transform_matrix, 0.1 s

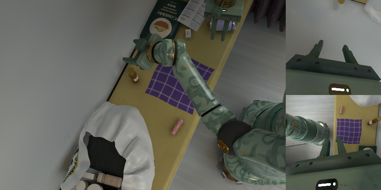R 396 -88 994, -11 46 -88, 96 27 3, 22. L 635 79 996, 79 -1 -61, 1 100 0, 64. Base. Camera 267 389 1890, 27 -20 -94, -87 -47 -15
right matrix: -0.249 0.963 -0.105 0.396 0.846 0.270 0.460 -0.088 0.471 0.025 -0.882 0.994; gripper: 0.022
left matrix: -0.610 0.011 0.792 0.635 0.010 1.000 -0.006 0.079 -0.792 0.004 -0.611 0.996; gripper: 0.064
base: 0.000 0.000 0.000

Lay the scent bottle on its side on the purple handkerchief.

right matrix: -0.249 0.963 -0.105 0.397 0.846 0.269 0.460 -0.088 0.471 0.026 -0.882 0.974
left matrix: -0.610 0.011 0.792 0.636 0.009 1.000 -0.006 0.079 -0.792 0.004 -0.610 0.977
